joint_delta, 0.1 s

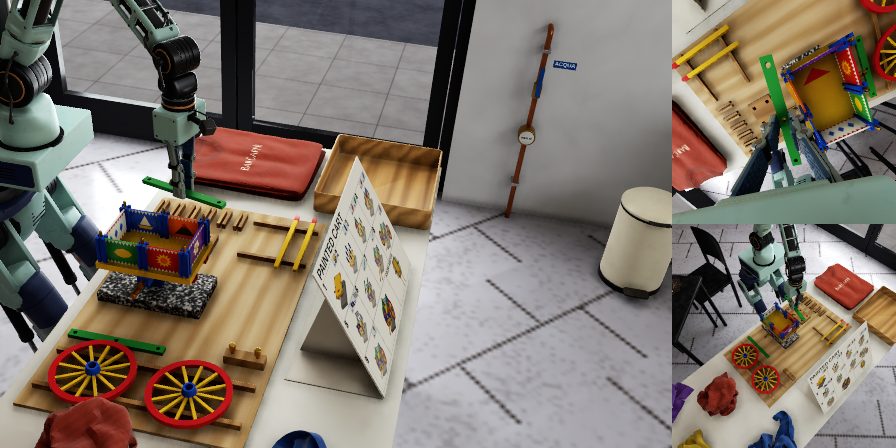R joints -4 19 -28 106 11 57 -15, 454 -149 226, 0 0 -100, -24 -97 0, 17. Torso joints 363. Base. Camera 955 -1403 1070, -12 81 -57, 98 19 7

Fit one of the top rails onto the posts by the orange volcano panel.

R548488510524488485356483 B500500500
